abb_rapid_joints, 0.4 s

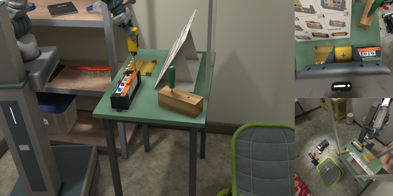R joints 118 25 38 115 124 -27 -119, 63 -543 260, -9 -46 -88, -98 19 0, 42. Torso joints 591. Base. Camera -1382 -698 856, 84 7 -54, 4 -100 -6
MoveAbsJ [117.8,25.1,37.6,115.1,124.4,-26.6,-118.7], vmax, fine, tool0;
g_MoveTo 41.8;
Set_torso [591.0];
Set_base [0.0,0.0,0.0];

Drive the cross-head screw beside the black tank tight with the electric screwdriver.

MoveAbsJ [117.5,25.7,37.0,115.3,123.7,-26.1,-118.1], vmax, fine, tool0;
g_MoveTo 32.5;
